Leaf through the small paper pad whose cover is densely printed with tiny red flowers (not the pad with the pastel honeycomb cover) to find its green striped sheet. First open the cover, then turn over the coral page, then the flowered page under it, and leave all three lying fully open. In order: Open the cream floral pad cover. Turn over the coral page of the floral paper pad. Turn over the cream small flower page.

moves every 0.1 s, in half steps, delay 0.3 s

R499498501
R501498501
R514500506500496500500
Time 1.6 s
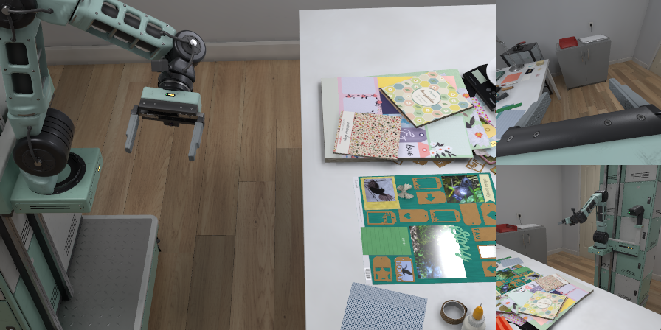C546 R444731483483528405401492515110e379674537

R538504512500488503500
R565508522500480506500
R592512533500472508500
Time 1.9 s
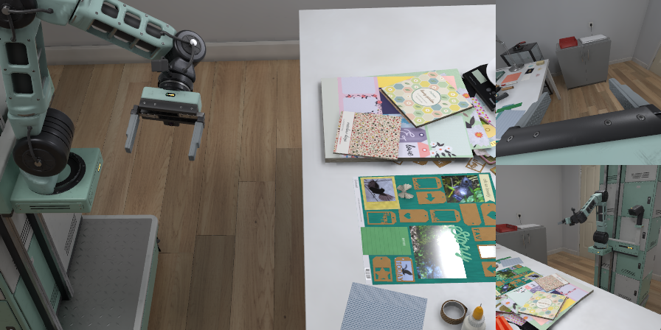C546 R444731483483528405401492515110e379674537

R613520549500464508500
R635530564501456510500e569516502
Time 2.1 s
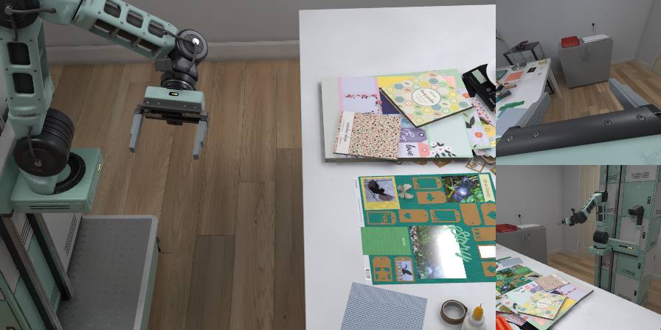C546 R448732484486528405401491512110e381674537

R649540579504450513500e577522499
R659552597505444514500e585528499
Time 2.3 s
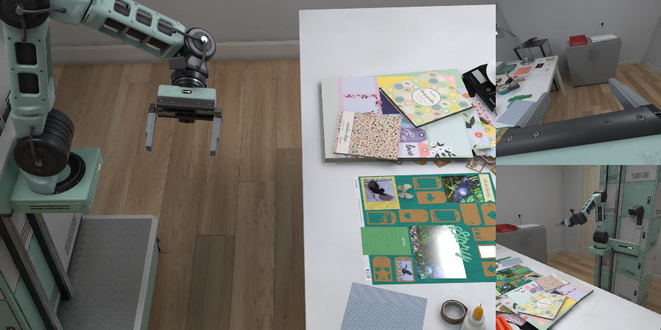C546 R457733487494528404401488503110e386675538

R665564618508440515500e592534501
R664574638511436515500e596542500
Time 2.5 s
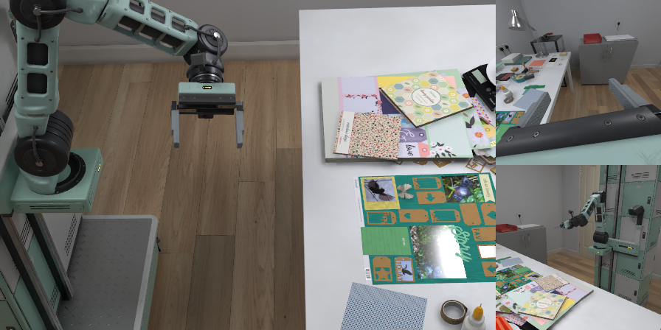C546 R470736494508528404402484488110e393677538

R656580650513436515500e595548498
R644582664515434514500e594556497
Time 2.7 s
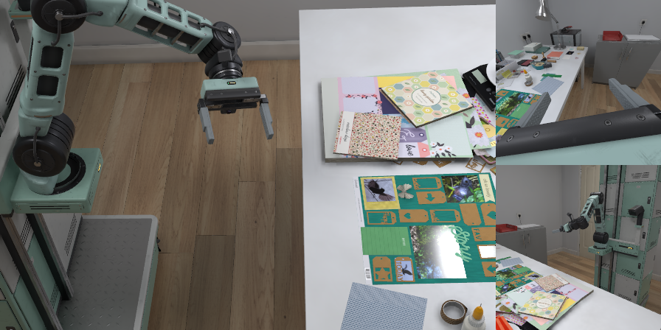C546 R486741503523530408407480470110e402680538

R627580666516438512500e588560494
R611578669519440510500e584564492
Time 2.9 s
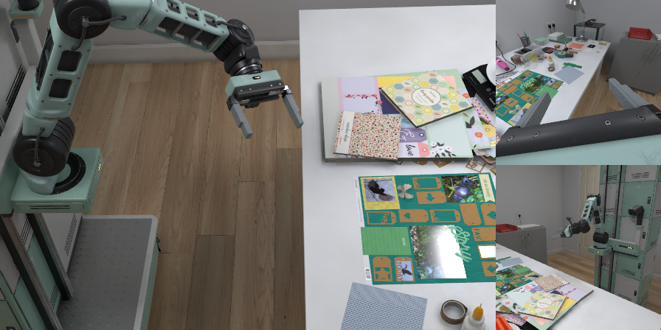C546 R503749516540535416417476450110e412684538

R594568662519444507500e578566492
R579558652521448505500e569566490
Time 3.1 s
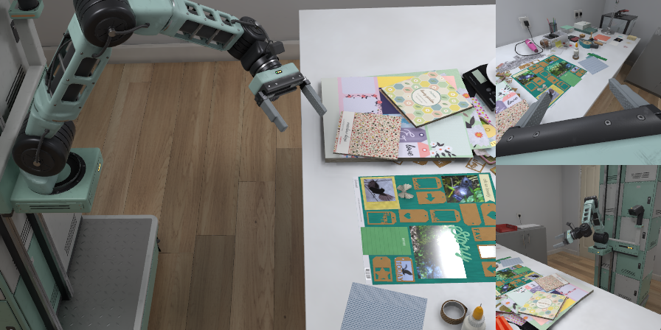C546 R518757532556542428431475432110e421689538

R566548637521454503500e560564489
R556538622521460500500e554562489
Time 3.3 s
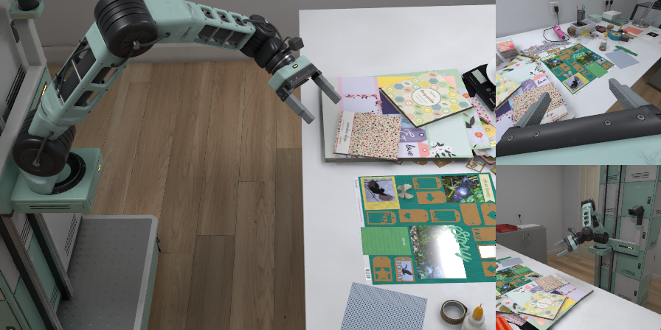C546 R530766549567548444448477418110e431696538

R545526602518466500500e544556490
R535518581516472499500e536550489
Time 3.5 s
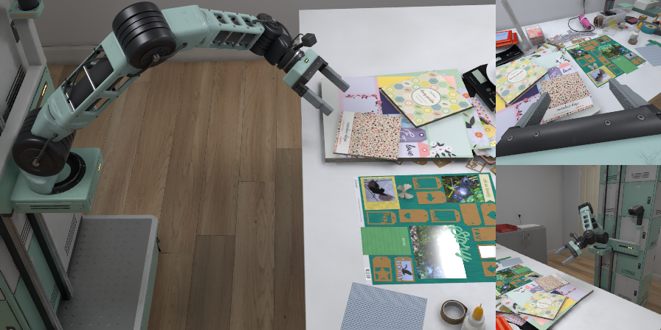C546 R539772565574553460463482409110e438703537

R528512564514478498500e528542489
R519506545511484498500e519530491
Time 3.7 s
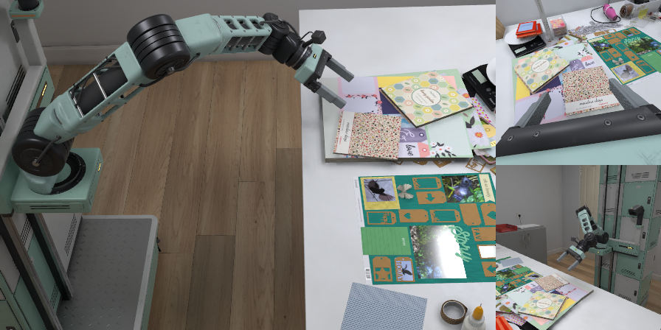C546 R545777578579556475477489403110e444710536

R511502528507490499500e513520494
R505500514
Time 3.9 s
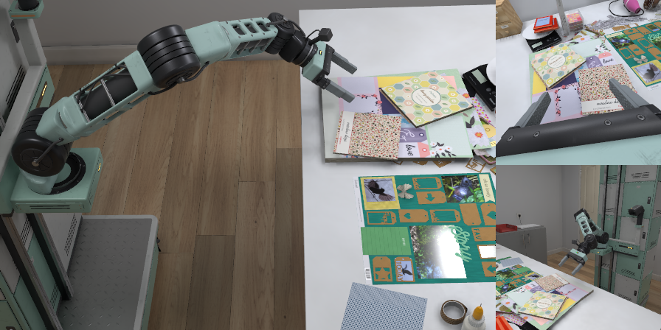C546 R549779586580558486487494401110e448715536

R501500504501498499500
hold
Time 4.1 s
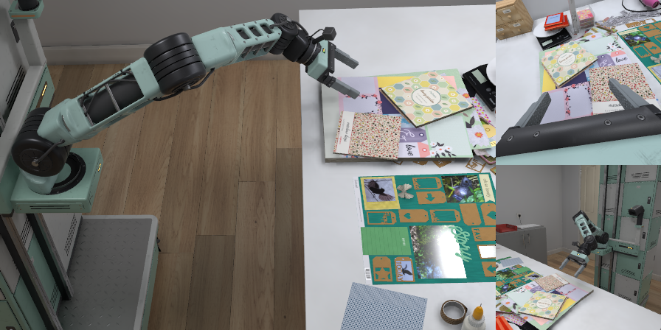C546 R551780591581558493492498400110e450718535

hold
hold
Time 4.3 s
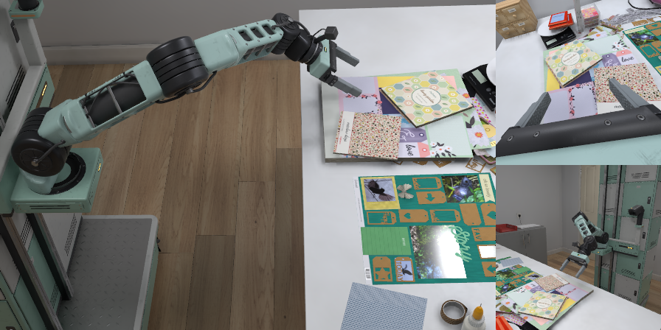C546 R552780593581558495494499400110e451720535

hold
hold
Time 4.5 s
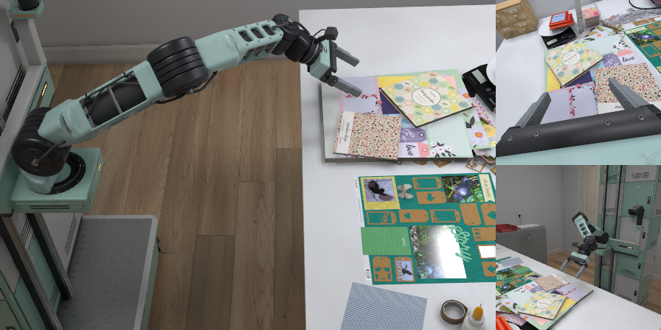C546 R552780593582557495494500400110e451720535

R497496500
R496494501
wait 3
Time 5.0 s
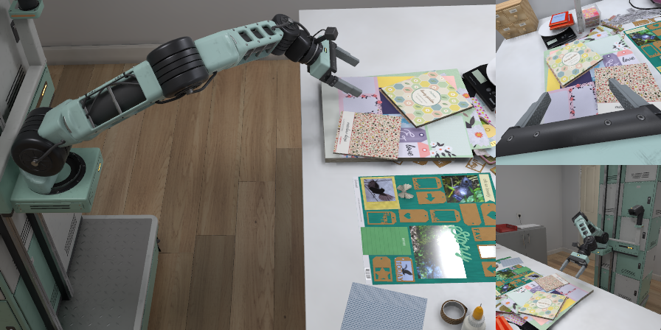C546 R552780593582557496495500400110e451720534

hold
hold
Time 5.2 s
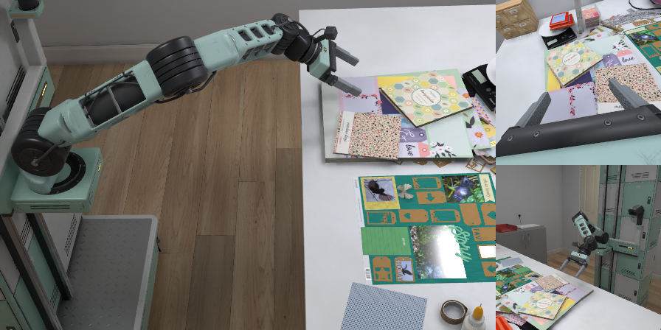C546 R551780593582557496495500400110e450719534

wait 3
R513510494500500500460
R526522487500500500460
R536532484500500500460
R536532484
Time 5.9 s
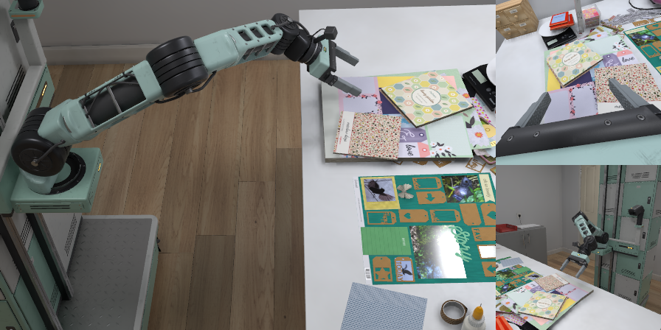C546 R552780593582557496495500400110e450719534

R535534482
R532534485501500499460
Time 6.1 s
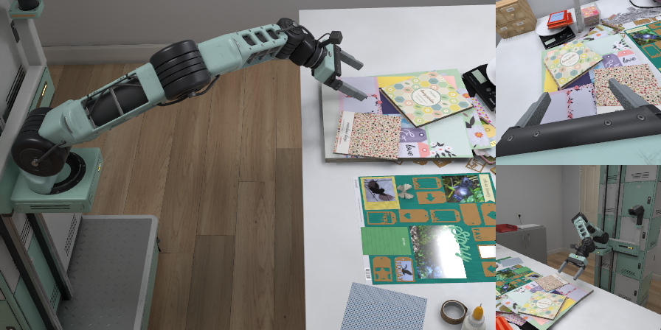C546 R555783591582558496495500400110e452722535

R528530489501500499460e516534499
R520530490499500499460e514532501
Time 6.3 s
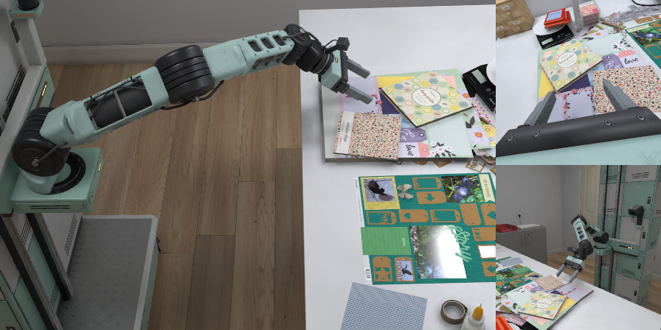C546 R559787589582558495494500400074e454725535

R515526492499500499470e511526501
R509522495500500500500e508520500
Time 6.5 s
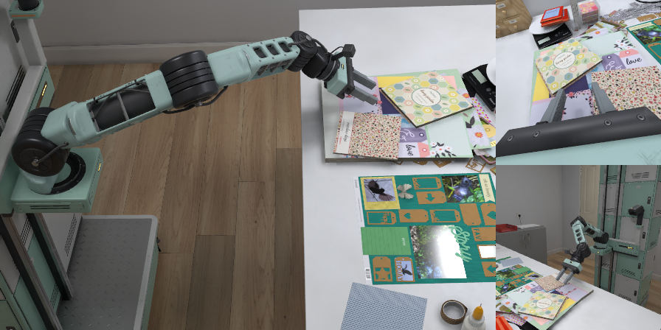C546 R563791588582558496494501400035e455728535

R506518497
R501518499
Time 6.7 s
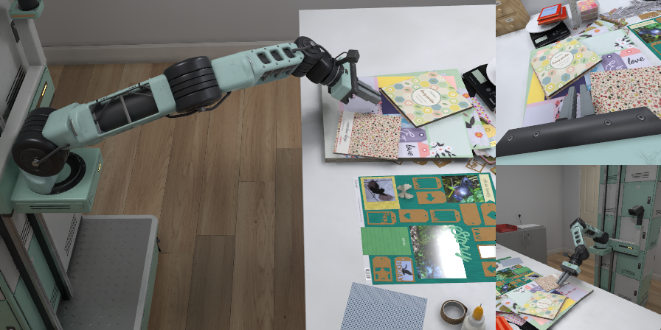C546 R565794587582557495494500400000e457732535

R500516497
R497512494
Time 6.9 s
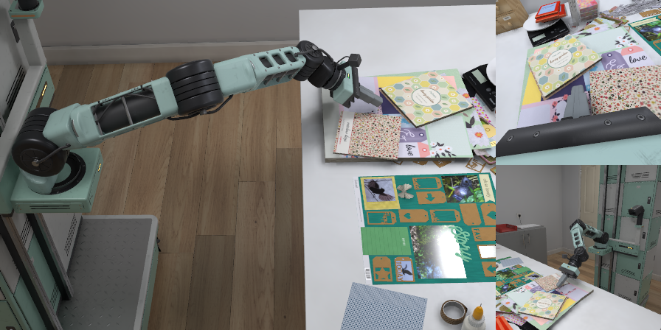C546 R566796586582557495494500400000e458734535

R496506490
R495500488
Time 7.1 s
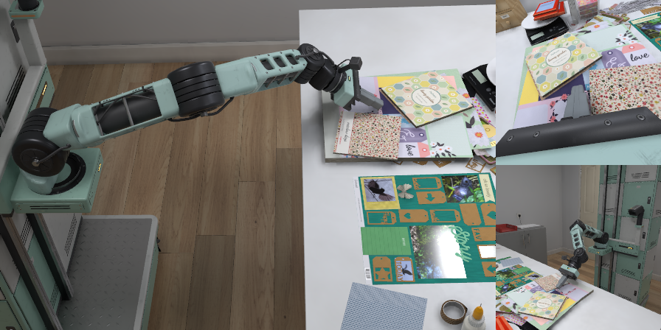C546 R566798586582557496494500400000e458735535

R493498480
R489498470
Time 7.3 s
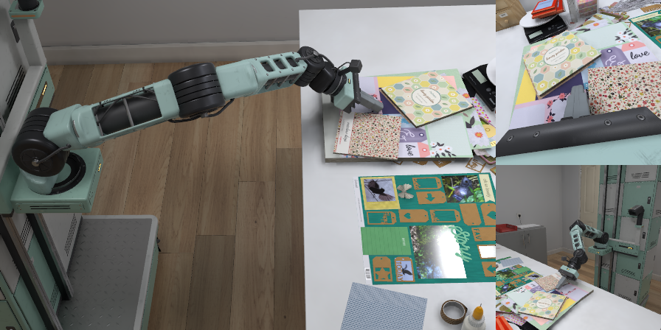C546 R566799586582557496494500400000e458736535

R486498464
R486498464
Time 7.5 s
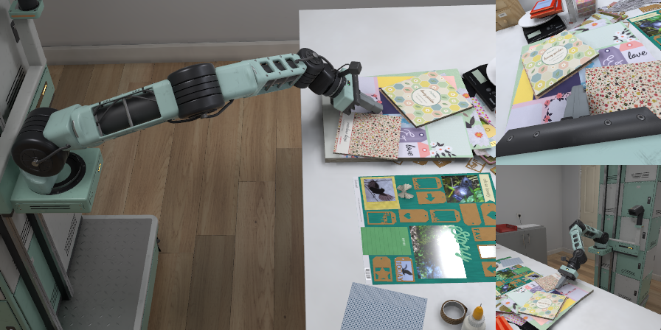C546 R566799584582557496494500400000e458735534

R488498465e493490468
R488498465e493492468
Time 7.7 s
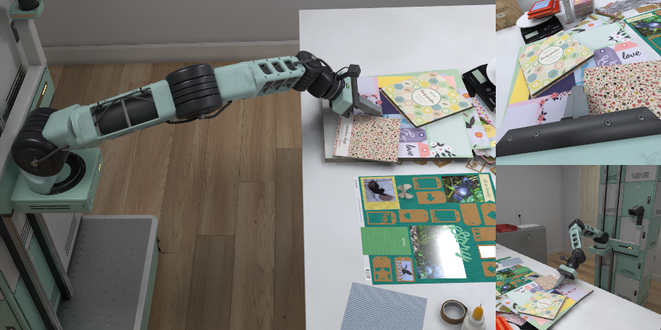C546 R564800581582557496494500400000e458734532

R488498465e492490470
R488498468e490488474
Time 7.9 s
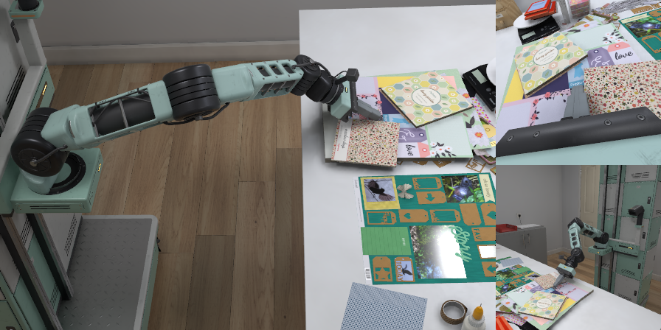C546 R563799577582557496495500400000e457732529

R491496478
R496492493
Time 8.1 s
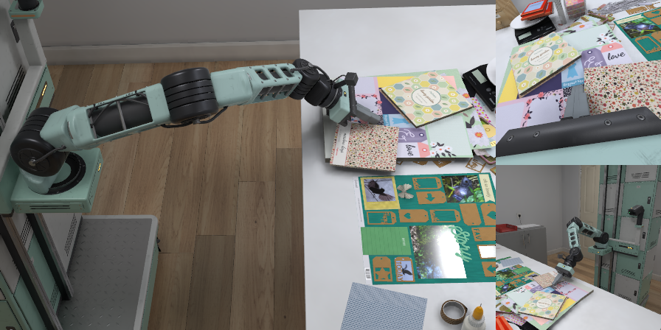C546 R562800574582557496494500400000e456731525

R499482499
R497470494
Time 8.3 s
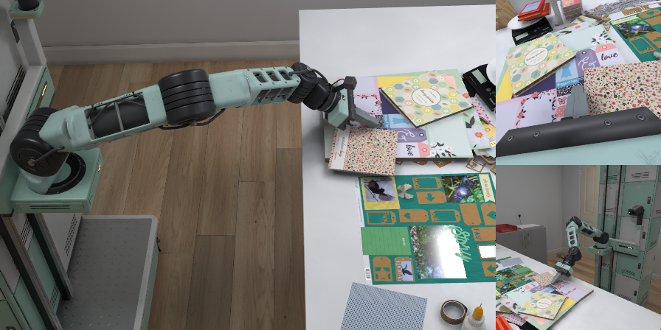C546 R561799570582557496494500400000e455730523

R486464464
R476468431e469462447
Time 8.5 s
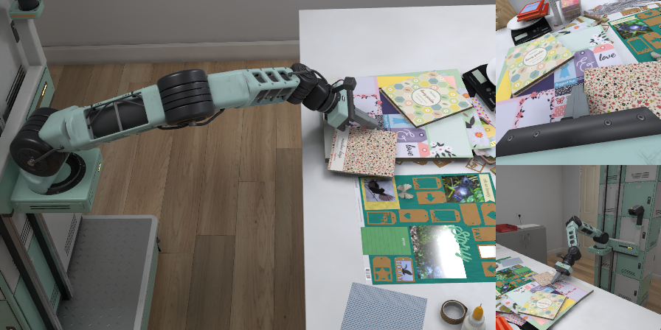C546 R561799570582557496494500400000e454729522

R468476408e461462433
R466486405e458468433
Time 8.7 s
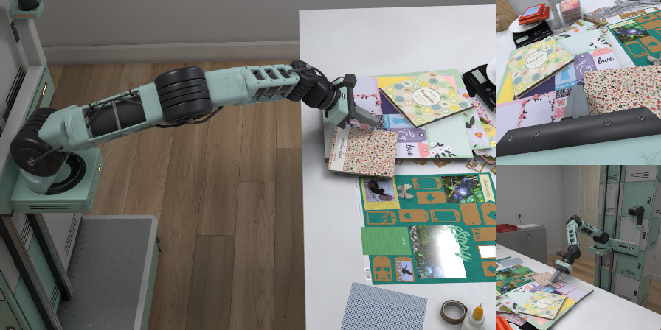C546 R561796569582557496494500400000e454727522

R464494406e458472435
R464498406e458478435
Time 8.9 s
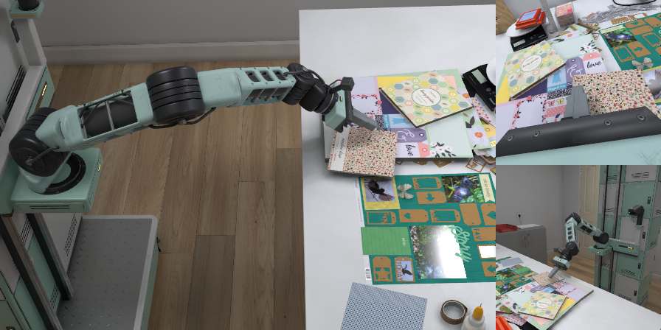C546 R558793560582557495494500400000e450723517

R464502403e460482437
R466508405e459490440
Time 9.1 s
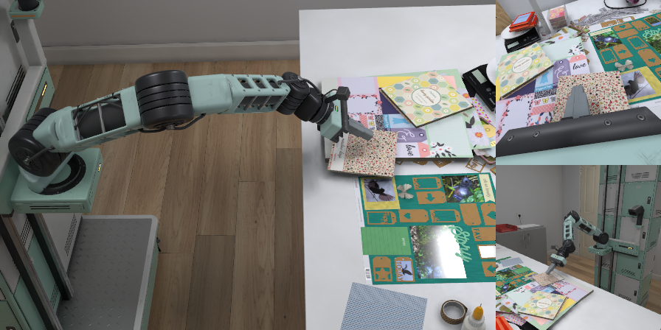C546 R554792550582557496494500400000e446720510

R472512423e469498450
R479514446
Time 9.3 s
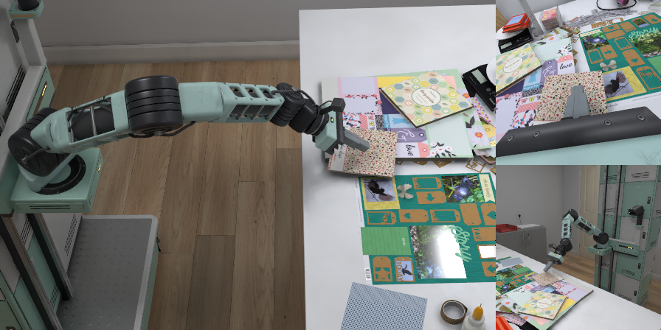C546 R551792541582557496494500400000e442717503

R489508472
R495504491
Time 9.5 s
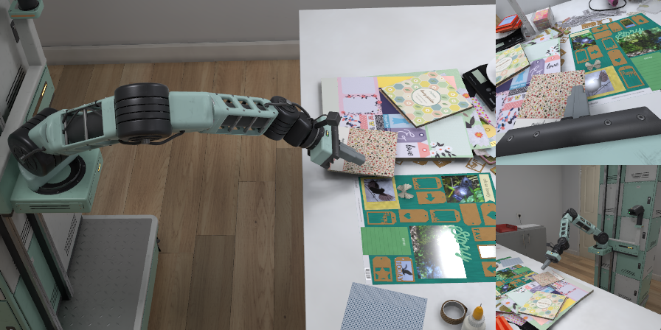C546 R548793531582557496494500400000e438716497

hold
hold
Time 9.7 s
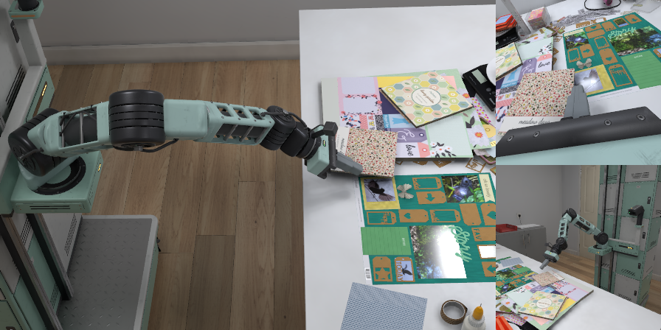C546 R546795526582557496494500400000e435716493

hold
hold
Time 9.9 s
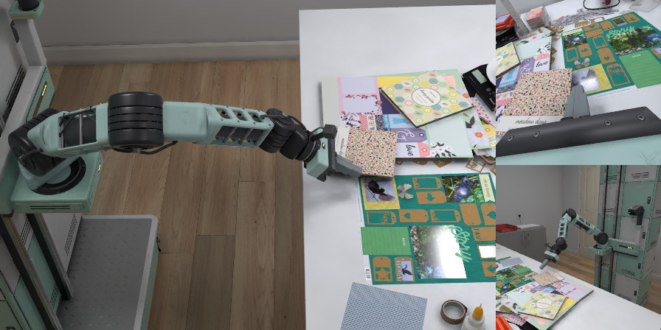C546 R546795526582557496494500400000e435717492

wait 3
R498510507
R497522511499502499500
R496530514
R498526510
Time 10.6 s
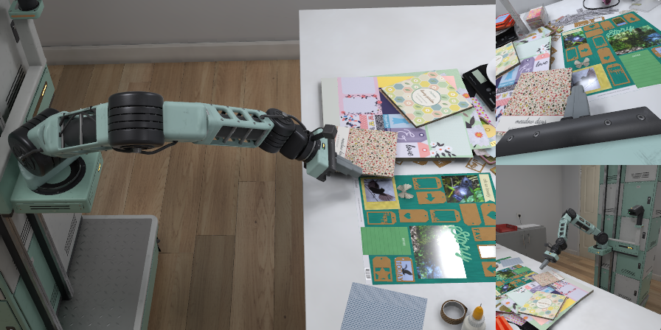C546 R546795526582558496494500400000e435717492

R501518510
R501506510
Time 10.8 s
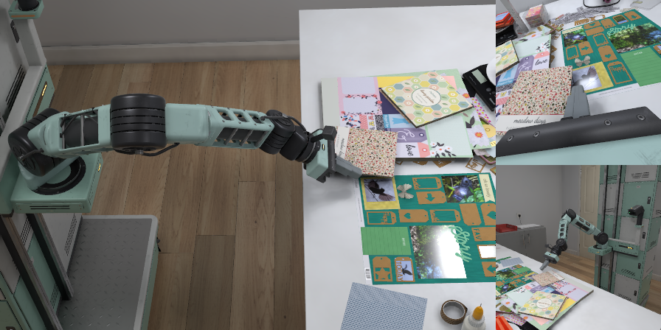C546 R546798527582557495494500400000e436718492

R501498513
R499498511
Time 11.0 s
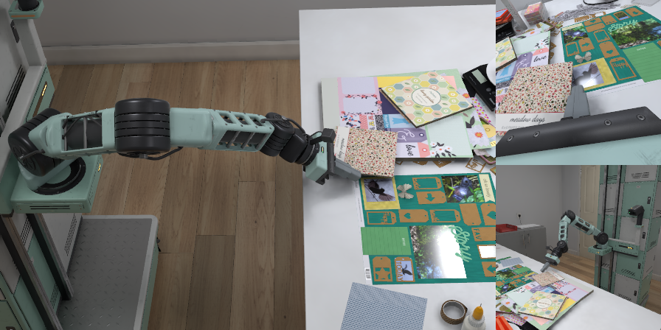C546 R545801528582557495494500400000e438721491

R501496510
R501492507
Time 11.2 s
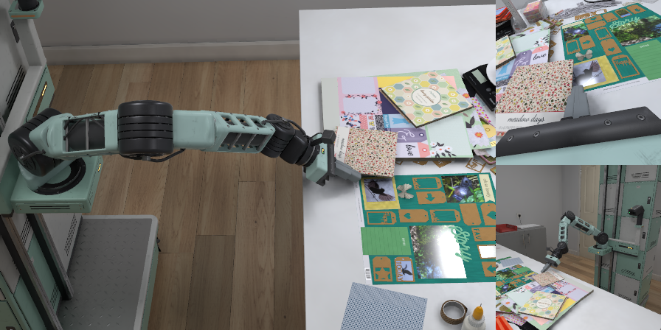C546 R546802529582557495493500400000e438722492

R500482508
R499468511
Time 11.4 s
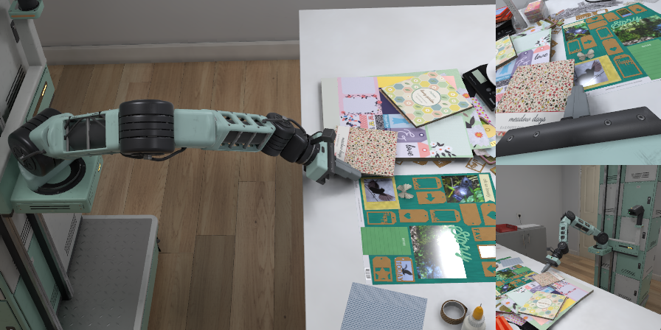C546 R546802530582557495493500400000e439722492

R500446518e488466519
R504424526e481454530
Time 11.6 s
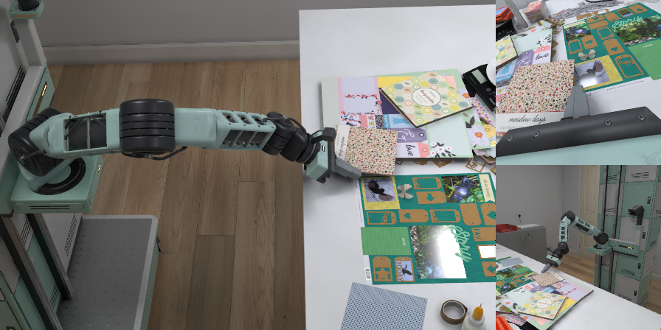C546 R546801530582557494493500400000e439721493

R506408537e479446543
R509404549e482446551
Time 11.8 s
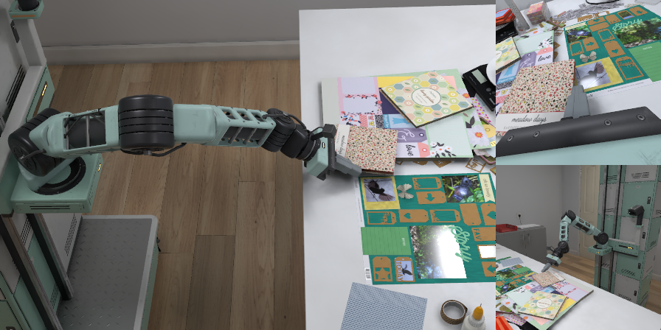C546 R546799531582557495493500400000e438719494

R511406563e487454555
R513414572e497468554
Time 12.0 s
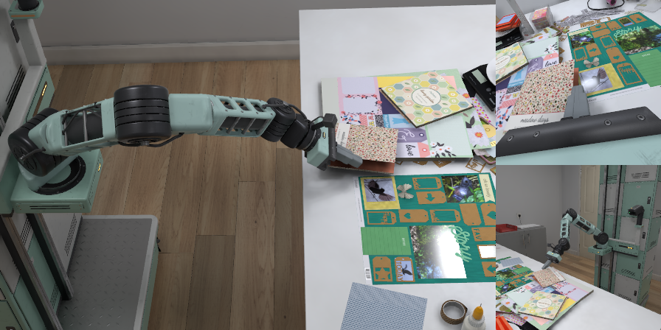C546 R547792534582557495493500400000e437715497

R514430579e506484551
R517446582e514496549
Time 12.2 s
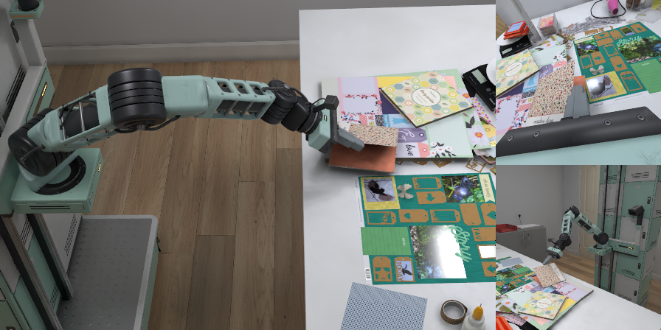C546 R548782538582557495494500400000e435709502

R516466587e526510550
R518482589
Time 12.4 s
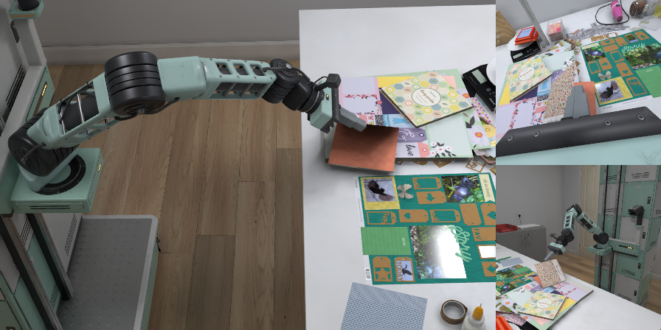C546 R549773545582557495494500400000e434706508

R519498593
R519508593
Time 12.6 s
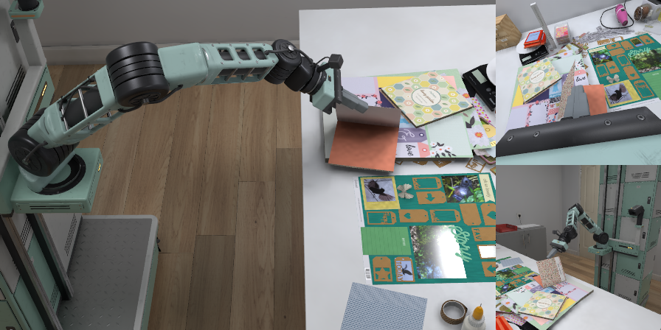C546 R551768554582557495493500400000e436705513

R516514587
R513516569e530532543
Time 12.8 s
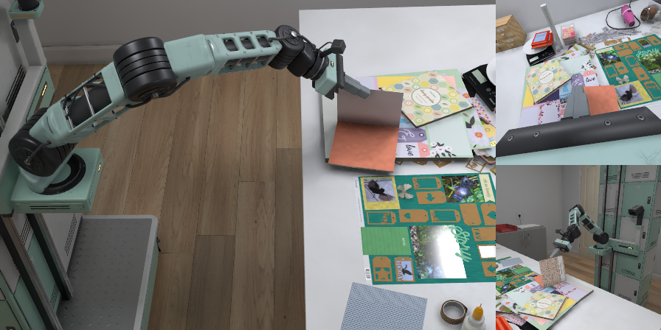C546 R553766563582557495493500400000e439707518

R502510523
R493504474
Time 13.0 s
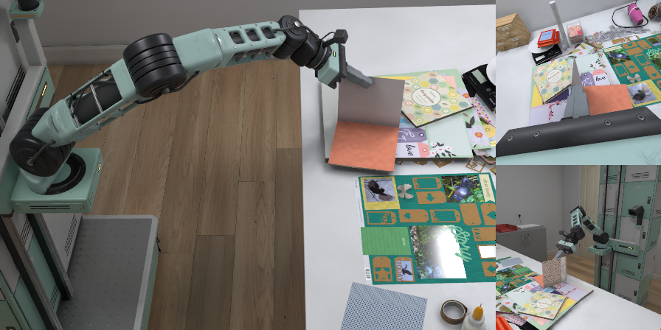C546 R555767572582557495494500400000e443710525

R484500428
R478506410e470476436
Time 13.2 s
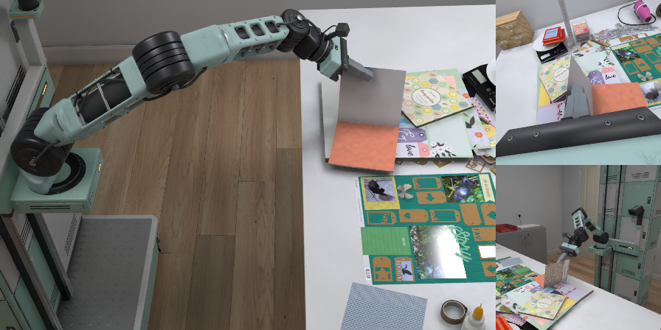C546 R557768580582557494493500400000e446713530

R477512397
R477516400
